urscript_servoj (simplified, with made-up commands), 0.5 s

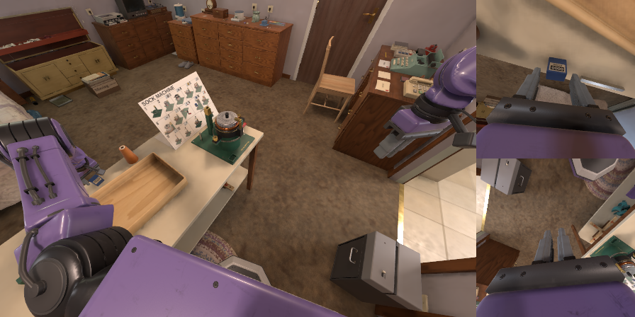R joints 137 49 57 93 -23 -114 47, 509 -269 1150, 0 1 -100, -45 89 0, 14. L joints 118 55 -38 63 21 -29 21, 287 812 820, 3 34 -94, -100 9 0, 58. Torso joints 768. Base. Head 18 52. Camera 121 23 1477, 58 19 -79, 31 -95 0
right: servoj([2.3846, 0.8521, 0.9957, 1.6275, -0.4074, -1.9881, 0.8226])
right: rq_move(217)
left: servoj([2.0622, 0.9619, -0.6690, 1.1017, 0.3654, -0.5099, 0.3604])
left: rq_move(97)
set_torso([0.768])
set_base([0.000, 0.000, 0.0000])
set_head([0.3124, 0.9088])

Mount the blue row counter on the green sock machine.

left: servoj([1.9236, 1.0044, -0.5526, 1.0212, 0.3606, -0.4960, 0.3702])
set_base([0.000, 0.000, -0.0003])
